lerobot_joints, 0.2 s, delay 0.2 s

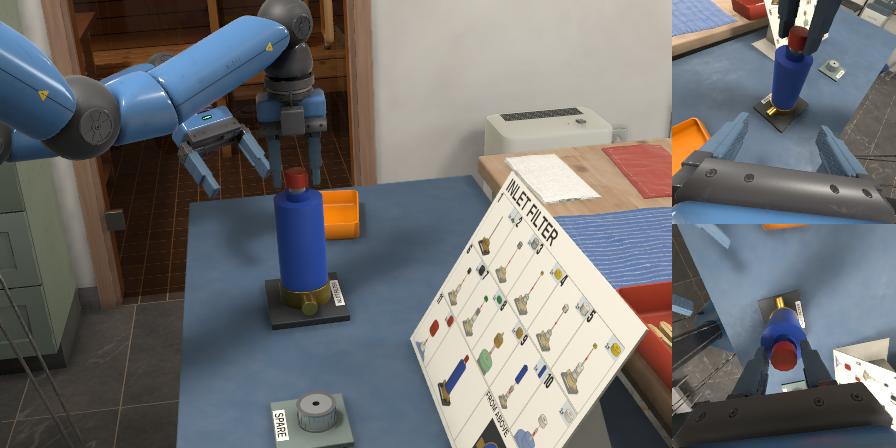R joints -38 38 67 0 -106 128, 526 139 215, 0 0 -100, 100 2 0, 45. L joints 36 -9 110 52 -94 101, 434 254 172, 50 -61 -62, -78 -63 0, 94. Torso joints 845. Base. Camera 527 -1035 695, 4 90 -43, 100 -7 -5
{"right_j1.pos": -38.5, "right_j2.pos": 38.4, "right_j3.pos": 67.4, "right_j4.pos": -0.1, "right_j5.pos": -105.8, "right_j6.pos": 127.6, "right_grip.pos": 48, "left_j1.pos": 35.6, "left_j2.pos": -9.0, "left_j3.pos": 110.0, "left_j4.pos": 52.1, "left_j5.pos": -94.1, "left_j6.pos": 100.9, "left_grip.pos": 100, "t1.pos": 845.0, "forward.pos": 0.0, "left.pos": 0.0, "turn_left.pos": 0.0}

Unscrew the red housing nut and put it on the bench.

{"right_j1.pos": -38.4, "right_j2.pos": 38.4, "right_j3.pos": 67.3, "right_j4.pos": -0.1, "right_j5.pos": -105.7, "right_j6.pos": 127.5, "right_grip.pos": 5, "left_j1.pos": 35.7, "left_j2.pos": -9.0, "left_j3.pos": 110.0, "left_j4.pos": 52.1, "left_j5.pos": -94.1, "left_j6.pos": 100.9, "left_grip.pos": 100, "t1.pos": 845.0, "forward.pos": 0.0, "left.pos": 0.1, "turn_left.pos": 0.0}
